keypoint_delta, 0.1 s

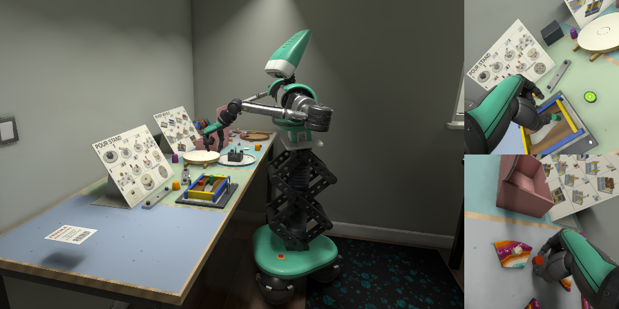R -69 520 2179, -1 100 0, -77 -1 -64, 9, tips 15 29 124, 16 62 125, 6 44 72, -10 40 64, -21 39 58. L -80 372 1311, 0 100 2, 94 0 -35, 19, tips 15 -23 124, 15 -71 126, 6 -43 74, -10 -40 66, -21 -39 59. Base. Camera 546, 0 29 96, 100 0 0

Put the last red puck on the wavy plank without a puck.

R501461500493499493506499505t500508499i500493499m500500497r500500497l501500498 L500500500505500498496500501t500500500i500500500m500500500r500500500l500500500 B500500500
